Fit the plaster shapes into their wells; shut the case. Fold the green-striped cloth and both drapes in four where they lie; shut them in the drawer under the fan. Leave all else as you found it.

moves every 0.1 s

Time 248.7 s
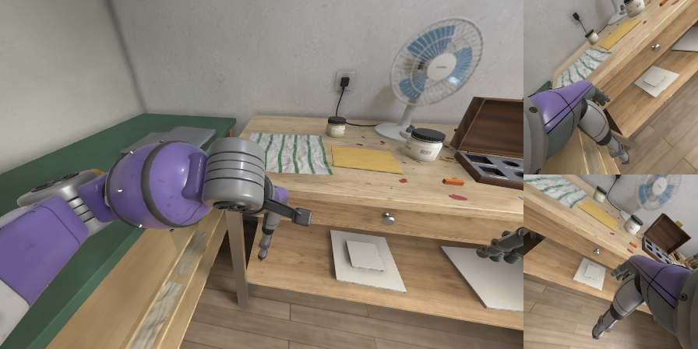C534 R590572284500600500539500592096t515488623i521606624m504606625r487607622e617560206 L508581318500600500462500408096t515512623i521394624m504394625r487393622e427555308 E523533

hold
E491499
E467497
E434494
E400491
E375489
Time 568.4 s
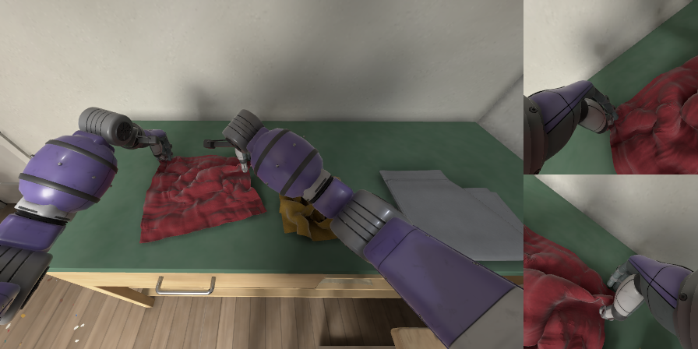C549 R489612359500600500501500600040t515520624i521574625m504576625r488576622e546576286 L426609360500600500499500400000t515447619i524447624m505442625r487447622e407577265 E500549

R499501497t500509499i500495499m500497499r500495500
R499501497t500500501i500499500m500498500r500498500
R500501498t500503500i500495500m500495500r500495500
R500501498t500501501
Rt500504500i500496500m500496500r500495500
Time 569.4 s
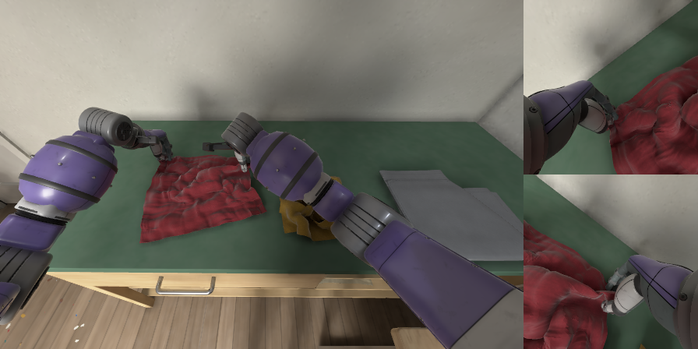C549 R489612357500600500501500600021t515529624i521565625m504566625r488565622e547577285 L426609360500600500499500400000t515447619i524447624m505442625r487447622e407577265 E500549

Rt500501500i500499500m499500500r500499500
Rt501509498i500495499m500497499r500497500
Rt501515495i500491497m500495498r500498500
Rt500499500i500501500m500500501r500499500
Rt500502500i500499500m500499500r500497500
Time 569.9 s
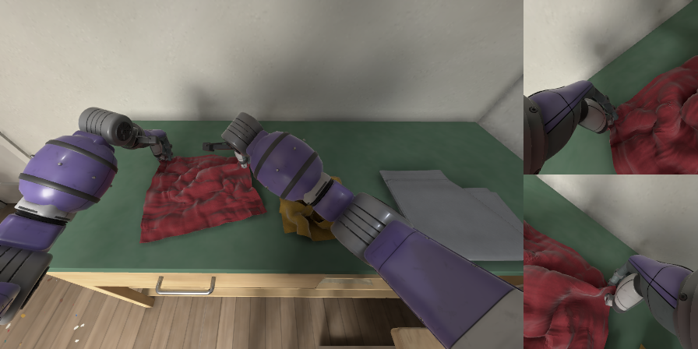C549 R489612357500600500501500600006t516540621i521559623m504563624r488561622e547577285 L426609360500600500499500400000t515447619i524447624m505442625r487447622e407577265 E500549

Rt499489503i500506502m500502501r500500499
Rt500504499i500498499m500498499r500498500
Rt501515494i499491497m500495498
Rt500497502i500502501m500501501r500501500
Rt500501500i500500501m500500501r500499500
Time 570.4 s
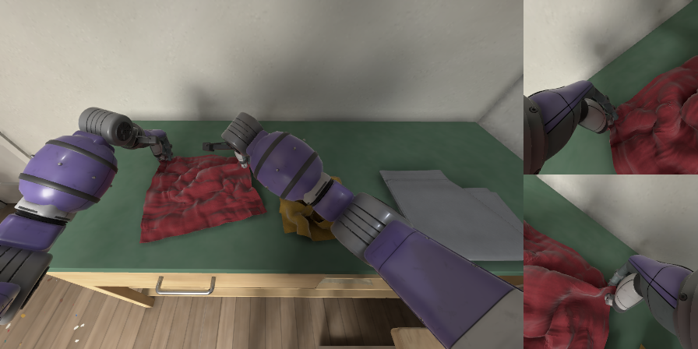C549 R489612357500600500501500600004t516541622i521559624m504561624r488560621e546577285 L426609360500600500499500400000t515447619i524447624m505442625r487447622e407577265 E500549

Rt501510496i500494498m500497499r500498500
Rt503524489i499485495m500492497r500497500
Rt502519491
Ri500488496r500498500
Rt503518492i500487495m501495499r500498500
Rt503520490i500485494m501494498r500498500
hold
Rt503520489i499484493m500493497r500498500
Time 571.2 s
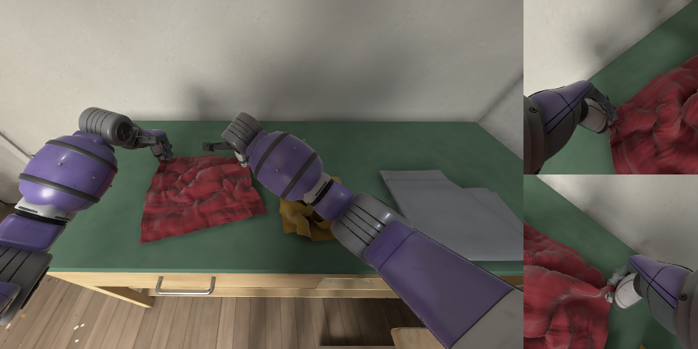C549 R489612357500600500501500600000t517547620i522558625m504557624r488555622e546577285 L426609360500600500499500400000t515447619i524447624m505442625r487447622e407577265 E500549

hold
Rt502520490
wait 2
Rt502519490i497483493
Rm501494498
hold
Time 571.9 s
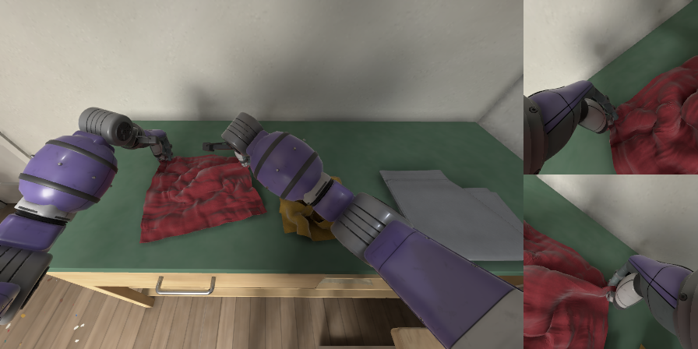C549 R489612357500600500501500600000t514548620i521558625m504557624r488554621e547577285 L426609360500600500499500400000t515447619i524447624m505442625r487447622e407577265 E500549

Rt504519490m501493497r500499500
Rt504520490
Ri500483493
hold
Ri499482493m500492497
Rm500492497
Rm500492497r500499500
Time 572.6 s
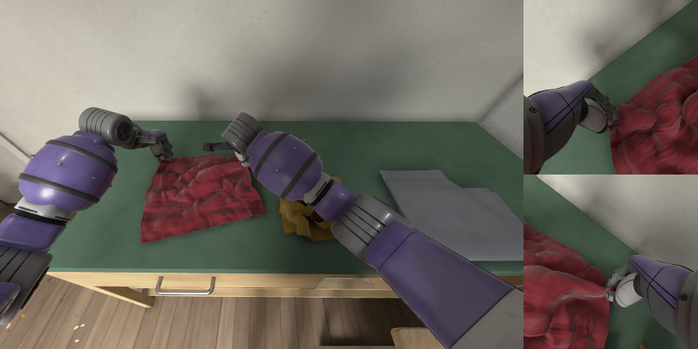C549 R489612357500600500501500600000t515548621i522557625m504555624r488553621e547577285 L426609360500600500499500400000t515447619i524447624m505442625r487447622e407577265 E500549

Rt504520489i497482492
Rm501493497
Rr500499500
Rt507520490
hold
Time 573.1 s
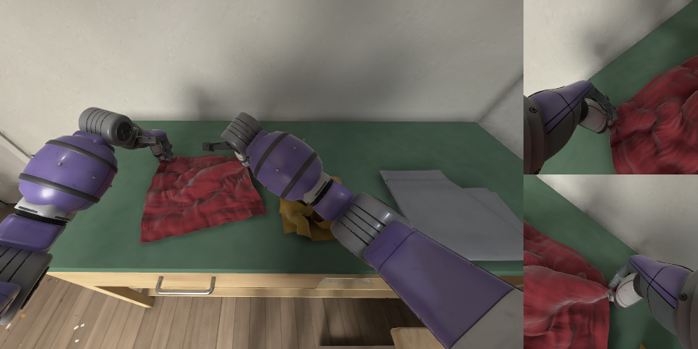C549 R489612357500600500501500600000t511550620i519557625m504554624r488552622e546577285 L426610360500600500499500400000t515447619i524447624m505442625r487447622e407577265 E500549

Ri501481492
hold
Rm501493496
Rr500499500
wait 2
R500496499501500500500 L500495500
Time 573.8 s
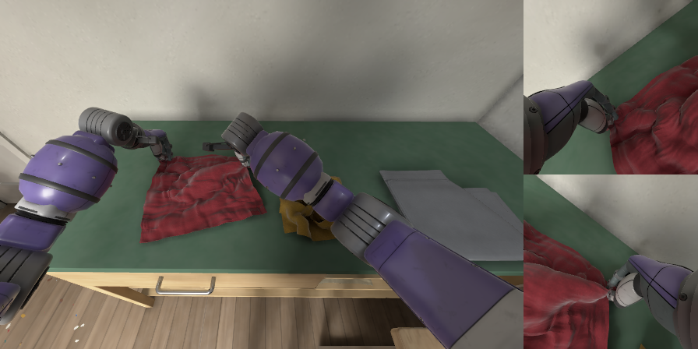C549 R489612357500600500501500600000t513550620i521557625m504553624r488551622e546577285 L426609360500600500499500400000t515447619i524447624m505442625r487447622e407577265 E500549

R500491499 L499490499501500500500
R499485499502500500500 L498483498502500500500
R499481498503499500500 L497479497502500500500
R499478497503499500500 L497475497503500500500
R499479497503500500500 L498476497
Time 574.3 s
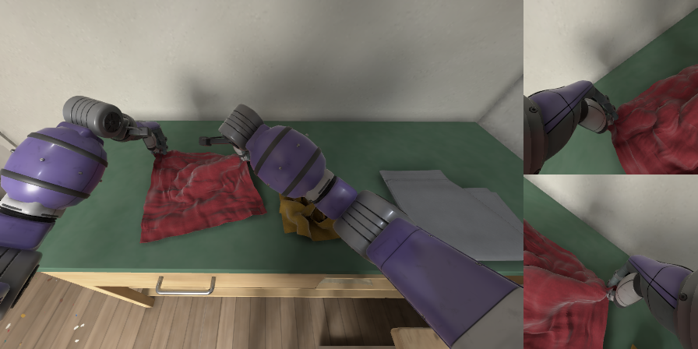C549 R488604356500600504500496600000t513550620i521557625m504553624r488550621e548576286 L425601360500600503499503400000t515447619i524447624m505442625r487447622e405575265 E500549

R499478496503500500500 L498476496503500500500
R499479495504499500500 L498476495503500500500
R499479495504499500500 L498476494504500500500
R500479494504499500500e505494503 L498476493504500500500
R499479493504499500500e505494504 L499477492504500500500
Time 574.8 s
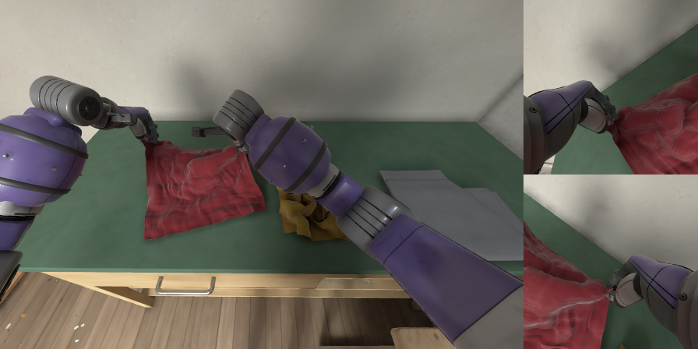C549 R488593354500599511499489599000t513550620i521557625m504553624r488550621e549574287 L423588357500600510499510400000t515447619i524447624m505442625r487447622e401572263 E500549

R499480493504499500500 L499477492504500500500
R499480493504499500500 L498478492504500499500
R499478494504499500500 L498477493504500499500
R499480493504499500500 L499477492504500500500
R499480493504499500500 L499476492504500500500
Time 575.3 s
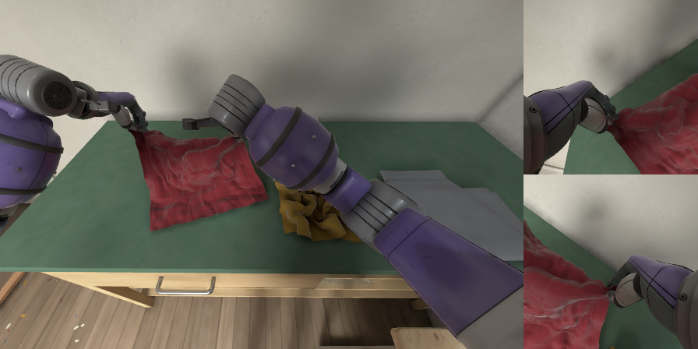C549 R487582351499598519497481598000t513550621i522557625m504554624r488550621e550572289 L423576353500598517499517402000t515447619i524447624m505442625r487447622e397569261 E500549

R499479493504499500500 L499476492504500500500
R499479494504499500500 L498477493504500500500
R499480494503499500500 L498477492504500500500
R499480493503499500500 L499477492503500500500
R499480492503499500500e504488507 L499477492503500500500
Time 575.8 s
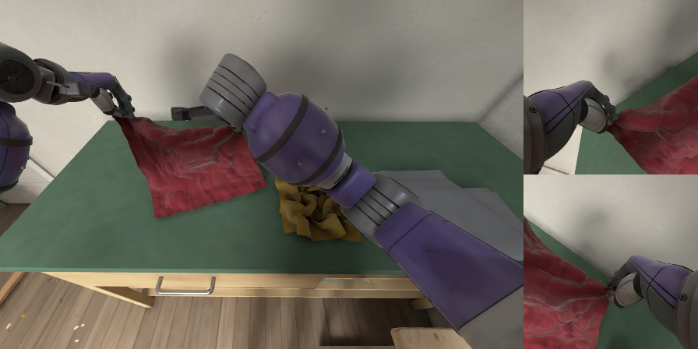C549 R487571347499597525495475597000t513550621i522557625m504554624r488550621e550569290 L422563349500597524499524403000t515447619i524447624m505442625r487447622e394566260 E500549

R500480493503498500500e508482510 L499477492503500500500
R500480493503498500500e509480510 L499477492503500500500
R500480493e508479509 L500477491503500500500
R500479493502499500500e508477509 L499477491503500500500
R499480493503499500500e508478509 L499478492503500500500
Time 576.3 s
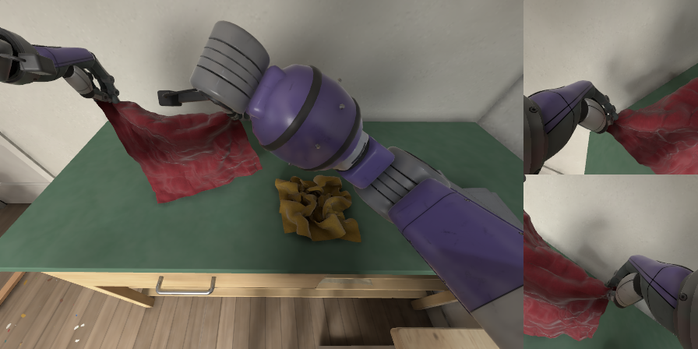C549 R487560344498595530493470595000t513550621i522557625m504554624r488550621e554559295 L422551345500595530499530405000t515447619i524447624m505442625r487447622e392562260 E500549

R499482493503499500500e508479508 L500480493503500500500
R500484494502499500500e508479507 L500482493
R500487496501499500500e506481505 L499486495502500500500
R500491497e505487503 L499491496
Re503493501 L500494498
